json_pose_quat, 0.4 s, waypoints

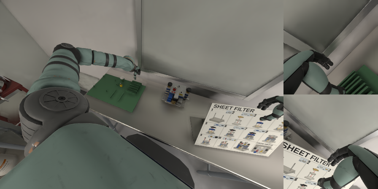R 443 -268 336, 0 -1 -100, 100 1 0, 43, tips 12 12 104, 18 67 105, 3 67 106. L 521 383 145, 0 0 -100, -99 -17 0, 56, tips 12 -5 104, 18 -73 105, 4 -73 105. Base. Head 33 54. Camera 56 40 673, 50 32 -81, 54 -84 0
{"right": {"position": [0.443, -0.268, 0.336], "rotation": [0.002, 0.704, 0.710, -0.002], "gripper": 0.043, "thumb": [0.012, 0.012, 0.104], "index": [0.018, 0.067, 0.105], "middle": [0.003, 0.067, 0.106]}, "left": {"position": [0.521, 0.383, 0.145], "rotation": [0.001, 0.764, -0.645, 0.001], "gripper": 0.056, "thumb": [0.012, -0.005, 0.104], "index": [0.018, -0.073, 0.105], "middle": [0.004, -0.073, 0.105]}, "base": [0.000, 0.000, 0.000], "head": [0.568, 0.934]}

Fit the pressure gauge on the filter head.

{"right": {"position": [0.444, -0.268, 0.336], "thumb": [0.013, 0.011, 0.104], "middle": [0.003, 0.067, 0.105]}, "left": {"position": [0.505, 0.537, 0.098], "rotation": [-0.002, 0.787, -0.617, -0.001], "index": [0.018, -0.074, 0.105], "middle": [0.004, -0.074, 0.105]}, "head": [0.567, 0.934]}
